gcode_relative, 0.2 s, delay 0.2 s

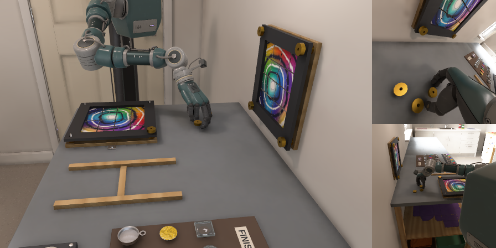R 681 -162 15, 1 1 -100, 100 -7 0, 46, tips 14 16 125, 24 77 125, 6 77 125, -10 40 66, -21 39 59. Base. Camera 1305 -776 452, -66 59 -46, 66 75 2

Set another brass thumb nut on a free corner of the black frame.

G91 G1 X0.0 Y0.0 Z0.0 A0.0 B0.0 C0.0 S19.9
M100 (thumb) -0.6 7.5 0.0
M100 (index) 0.0 -7.4 0.0
M100 (middle) 0.0 -7.9 0.0
